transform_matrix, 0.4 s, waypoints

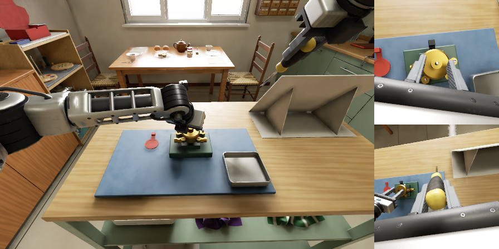R 481 -302 372, 58 1 -82, 2 -100 0, 29. L 527 -59 126, 52 -24 -82, -41 -91 0, 42. Base. Head -6 40. Camera 124 -8 478, 76 -8 -65, -10 -100 0
right matrix: 0.817 0.023 0.576 0.481 0.020 -1.000 0.013 -0.302 0.577 0.001 -0.817 0.372; gripper: 0.029
left matrix: 0.746 -0.412 0.523 0.527 -0.337 -0.911 -0.238 -0.059 0.574 0.001 -0.819 0.126; gripper: 0.042
base: 0.000 0.000 0.000
head: -0.099 0.704

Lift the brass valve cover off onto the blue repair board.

right matrix: 0.816 0.024 0.577 0.481 0.020 -1.000 0.013 -0.302 0.577 0.001 -0.816 0.372; gripper: 0.019
left matrix: 0.744 -0.415 0.524 0.528 -0.337 -0.910 -0.242 -0.060 0.577 0.003 -0.817 0.122; gripper: 0.002
head: -0.100 0.704
